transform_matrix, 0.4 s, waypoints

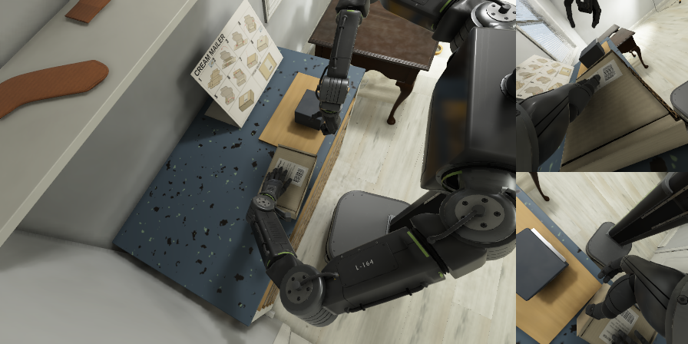R 380 -127 968, 61 -5 -79, -79 7 -61, 49, tips 13 9 105, 20 70 105, 5 70 105, -9 34 55, -18 33 50. L 458 110 851, -3 -11 -99, -7 99 -11, 25, tips 46 -87 62, 23 -120 81, 3 -130 85, -15 -121 82, -33 -101 75. Base. Camera 313 391 1759, 25 -34 -91, -94 -31 -14
right matrix: -0.085 -0.786 0.612 0.380 -0.996 0.068 -0.050 -0.127 -0.002 -0.614 -0.789 0.968; gripper: 0.049; thumb: 0.013 0.009 0.105; index: 0.020 0.070 0.105; middle: 0.005 0.070 0.105; ring: -0.009 0.034 0.055; little: -0.018 0.033 0.050
left matrix: -0.997 -0.067 -0.034 0.458 -0.063 0.992 -0.114 0.110 0.041 -0.111 -0.993 0.851; gripper: 0.025; thumb: 0.046 -0.087 0.062; index: 0.023 -0.120 0.081; middle: 0.003 -0.130 0.085; ring: -0.015 -0.121 0.082; little: -0.033 -0.101 0.075
base: 0.000 0.000 0.000

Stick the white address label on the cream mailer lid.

right matrix: -0.087 -0.787 0.611 0.383 -0.996 0.066 -0.057 -0.136 0.005 -0.614 -0.790 0.970; gripper: 0.050; thumb: 0.013 0.008 0.105; index: 0.020 0.071 0.105; middle: 0.005 0.071 0.105; ring: -0.009 0.034 0.056
left matrix: -0.996 -0.069 -0.049 0.458 -0.066 0.995 -0.073 0.113 0.054 -0.069 -0.996 0.844; gripper: 0.010; index: 0.023 -0.121 0.081; middle: 0.002 -0.115 0.098; ring: -0.016 -0.116 0.087
